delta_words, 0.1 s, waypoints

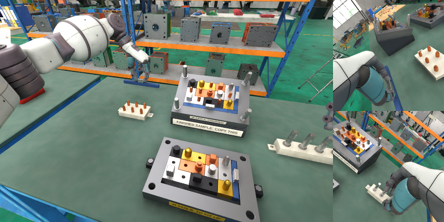R 416 253 255, 0 100 0, 11 0 99, 23, tips 21 37 153, 33 79 155, 9 80 155. L -129 341 713, 0 100 0, -97 0 26, 13, tips 22 -34 153, 24 -80 154, 9 -55 79. Base. Camera 425, 0 61 79, 100 0 0

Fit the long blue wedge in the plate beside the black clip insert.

R left 1 up 1 tipaway 0 open 1t499499500m500500500 L up 21 tipaway 0 close 13t502481495i503519494m500500500 B500500500
